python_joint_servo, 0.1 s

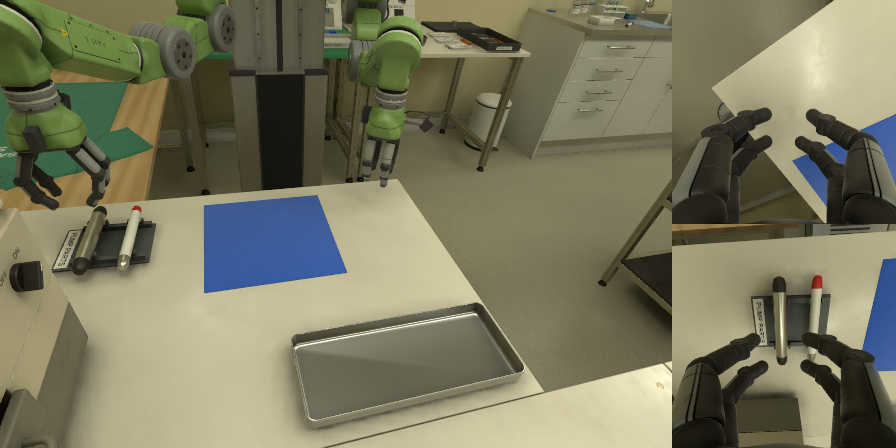R joints 29 -15 89 42 113 157 -6, 446 -403 126, 0 0 -100, 2 100 0, 45, tips 18 -33 146, 18 27 146, -18 27 146, -18 -27 146. L joints -9 -45 85 78 105 165 -98, 379 149 86, 0 0 -100, 85 -53 0, 37, tips 18 32 147, 18 -22 147, -18 -22 147, -18 22 147. Torso joints 714. Base. Camera 1051 -143 516, -74 23 -63, 24 97 7
right.servo_j([0.514, -0.259, 1.555, 0.730, 1.964, 2.737, -0.106])
right.gripper.move(0.045)
right.move_thumb(0.018, -0.033, 0.146)
right.move_index(0.018, 0.027, 0.146)
right.move_middle(-0.018, 0.027, 0.146)
right.move_ring(-0.018, -0.027, 0.146)
left.servo_j([-0.161, -0.785, 1.480, 1.367, 1.824, 2.882, -1.709])
left.gripper.move(0.037)
left.move_thumb(0.018, 0.032, 0.147)
left.move_index(0.018, -0.022, 0.147)
left.move_middle(-0.018, -0.022, 0.147)
left.move_ring(-0.018, 0.022, 0.147)
torso.move(0.714)
base.move(0.000, 0.000, 0.000)

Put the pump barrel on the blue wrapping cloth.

right.servo_j([0.531, -0.256, 1.561, 0.722, 1.961, 2.733, -0.122])
right.gripper.move(0.046)
right.move_thumb(0.018, -0.031, 0.147)
right.move_index(0.018, 0.031, 0.147)
right.move_middle(-0.018, 0.031, 0.147)
right.move_ring(-0.018, -0.031, 0.147)
left.servo_j([-0.171, -0.775, 1.514, 1.331, 1.821, 2.885, -1.533])
left.gripper.move(0.024)
left.move_thumb(0.018, 0.023, 0.147)
left.move_index(0.018, -0.017, 0.146)
left.move_middle(-0.018, -0.017, 0.146)
left.move_ring(-0.018, 0.017, 0.146)
